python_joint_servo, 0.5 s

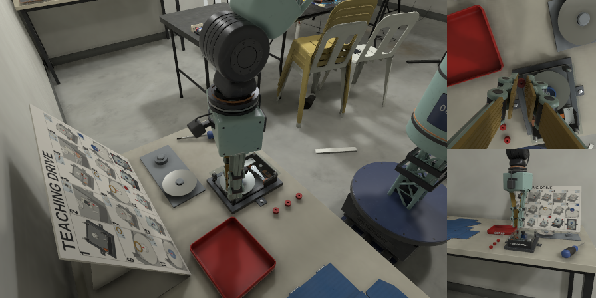R joints 8 55 79 0 46 -167, 949 -134 861, 0 0 -100, -36 -93 0, 14. Torso joints 130. Base. Camera 1180 197 1360, -39 -62 -68, -84 55 -3
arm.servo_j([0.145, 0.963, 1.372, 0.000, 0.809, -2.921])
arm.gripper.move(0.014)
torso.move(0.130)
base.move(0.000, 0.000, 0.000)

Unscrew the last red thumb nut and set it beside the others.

arm.servo_j([0.113, 0.915, 1.438, 0.001, 0.788, -2.213])
arm.gripper.move(0.008)
